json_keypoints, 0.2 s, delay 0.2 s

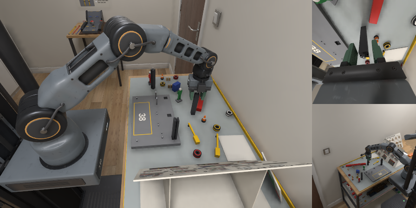R 593 223 130, 0 -1 -100, 99 -10 0, 40. Base. Camera 347 -345 609, 7 74 -67, 100 -9 1
{"arm": {"points": [592.6, 224.0, 250.1, 563.2, 226.3, 130.0, 622.7, 220.1, 130.2]}, "base": [0.0, 0.0, 0.000]}

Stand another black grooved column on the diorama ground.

{"arm": {"points": [592.9, 224.2, 233.8, 563.8, 226.6, 113.6, 623.3, 220.4, 113.9]}, "base": [0.2, 0.0, 0.000]}
